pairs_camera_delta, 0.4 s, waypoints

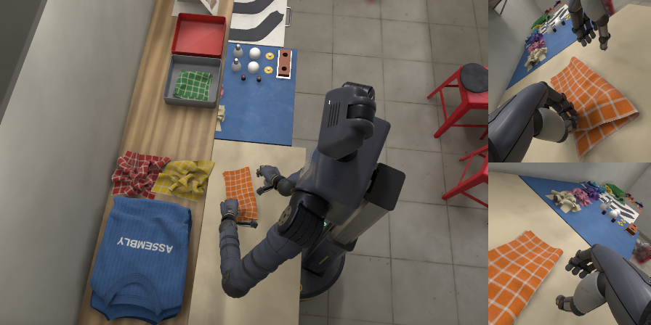R 80 83 1838, -21 38 90, -32 -90 31, 46, tips 14 16 125, 21 77 126, 4 77 125, -13 77 121, -28 79 109. L -41 214 1814, 4 28 96, 2 96 -28, 0, tips 17 -44 121, 22 -58 125, 3 -56 124, -12 -52 121, -28 -55 110. Base. Camera 1784, 1 -39 -92

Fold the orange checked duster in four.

R: position x=+0 y=+0 z=+0 grip=-1 thumb thumb_x=+0 thumb_y=+0 thumb_z=+0 index index_x=+0 index_y=+0 index_z=+0 middle middle_x=+0 middle_y=+0 middle_z=+0 ring ring_x=+0 ring_y=+0 ring_z=+0 little little_x=+0 little_y=+0 little_z=+0 | L: position x=+1 y=+12 z=+9 rotation rx=-0.7 ry=-1.0 rz=-2.0 thumb thumb_x=-1 thumb_y=-4 thumb_z=-2 index index_x=-1 index_y=+5 index_z=-2 middle middle_x=+1 middle_y=-1 middle_z=+0 ring ring_x=-1 ring_y=-5 ring_z=+1 little little_x=+0 little_y=-4 little_z=+0 | base forward=+0 left=+0 turn_left=+0.0
